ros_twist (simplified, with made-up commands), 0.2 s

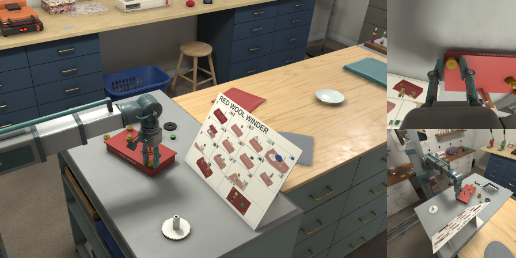R 236 -647 67, 0 0 -100, 73 69 0, 35. Base. Camera -911 -515 986, 80 -20 -56, -22 -98 4

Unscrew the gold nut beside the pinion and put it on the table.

twist: {linear: {x: 0.000, y: 0.000, z: -0.003}, angular: {x: 0.00, y: 0.00, z: 0.00}}
gripper: {position: 0.015}
cmd_vel: {linear: {x: 0.000, y: 0.000}, angular: {z: 0.00}}
